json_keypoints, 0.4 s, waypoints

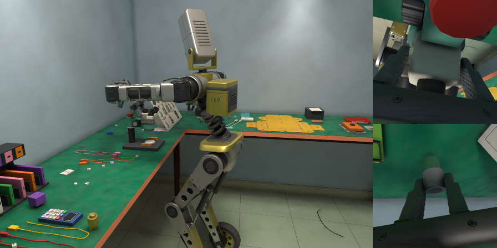R 467 -702 67, 41 -40 -82, 70 72 0, 27. L 367 56 177, -53 -14 -83, 27 -96 0, 70. Base. Camera -544 1287 540, 45 -85 -26, -89 -46 -1
{"right": {"points": [418.1, -654.2, 165.8, 451.1, -718.7, 67.3, 483.9, -684.8, 67.3]}, "left": {"points": [431.2, 73.4, 276.5, 379.1, 12.7, 176.4, 355.2, 99.3, 176.7]}, "base": [0.0, 0.0, 0.000]}

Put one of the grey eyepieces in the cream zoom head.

{"right": {"points": [418.1, -654.1, 166.2, 454.6, -715.0, 67.7, 480.5, -688.3, 67.8]}, "left": {"points": [430.3, 73.1, 376.8, 378.1, 12.4, 276.7, 354.3, 99.0, 276.9]}, "base": [0.1, 0.0, 0.000]}
